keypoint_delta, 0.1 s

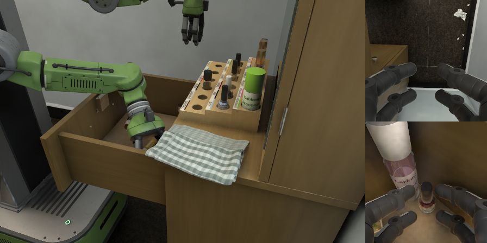R -52 514 520, 35 64 -69, -89 -1 -46, 22, tips 18 -20 147, 18 18 147, -18 20 147, -18 -20 147. L 40 353 1020, 0 100 0, 30 0 95, 23, tips 19 20 146, 18 -19 146, -18 -19 147, -18 20 147. Base. Camera 564, 1 57 82, 100 -1 0

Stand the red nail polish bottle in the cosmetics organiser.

R499500499495501498508501504t500505500i500496500m500495500r500505500 L500500500t500499500m500500500r500500500 B500500500
